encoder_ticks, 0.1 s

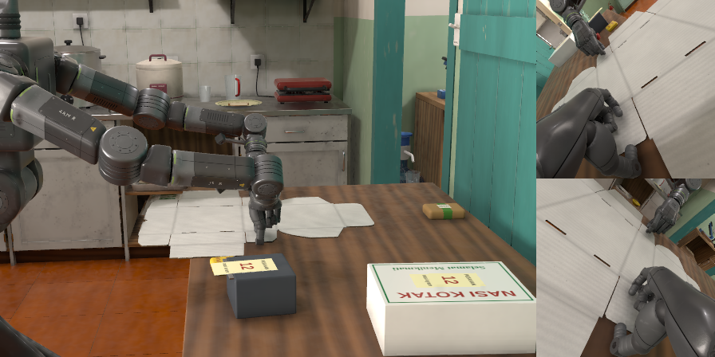R joints 62 19 -48 34 93 -79 -90, 582 -166 0, 0 10 -100, 0 100 10, 30, tips 16 15 107, 16 77 108, 6 44 75, -10 41 66, -22 39 60. L joints 63 18 -50 31 95 -79 -92, 584 173 0, 0 -10 -99, 1 99 -10, 31, tips 16 -15 107, 16 -77 108, 6 -44 74, -10 -41 66, -21 -39 60. Torso joints 307. Base. Camera 505 -1778 543, 6 97 -24, 100 -7 -1
2751,2259,1496,2432,3103,1150,1027,30,16,15,107,16,77,108,6,44,75,-10,41,66,-22,39,60,2766,2257,1475,2399,3129,1146,996,31,16,-15,107,16,-77,108,6,-44,74,-10,-41,66,-21,-39,60,307,0,0,2048

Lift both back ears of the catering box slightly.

2746,2273,1500,2476,3105,1146,1057,29,16,17,107,16,77,108,6,43,75,-10,41,66,-21,39,60,2762,2272,1478,2444,3129,1143,1027,29,16,-16,107,16,-77,108,6,-43,74,-10,-41,66,-21,-38,60,306,0,0,2048
